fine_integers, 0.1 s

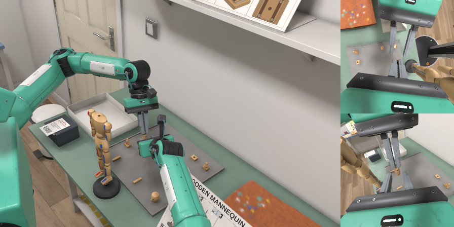R 532 135 1064, 1 87 -49, 100 -1 0, 31. L 533 171 1082, -1 -40 -91, -100 2 1, 4. Base. Camera 247 -639 1795, 34 73 -60, 92 -39 5
53176,13538,106356,-15889,-15686,-9222,3100,53292,17126,108166,19690,-20080,4099,398,0,0,0

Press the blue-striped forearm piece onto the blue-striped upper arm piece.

53151,14801,105659,-15942,-15541,-9243,3100,53318,17110,108156,19691,-20079,4096,0,6,10,1
